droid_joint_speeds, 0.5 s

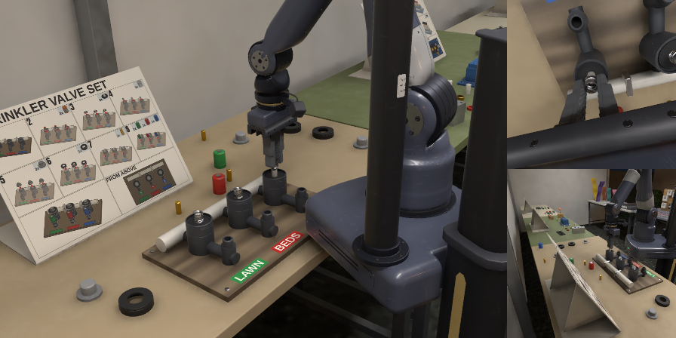R joints -31 24 119 0 37 4, 315 156 113, 0 0 -100, -45 89 0, 17. Torso joints 541. Base. Camera -694 640 646, 82 -36 -44, -42 -91 -5

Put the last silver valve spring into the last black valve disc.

[0.00, 0.04, 0.01, 0.00, -0.04, 0.00, 0.88, 0.000, 0.000, 0.000, 0.000]
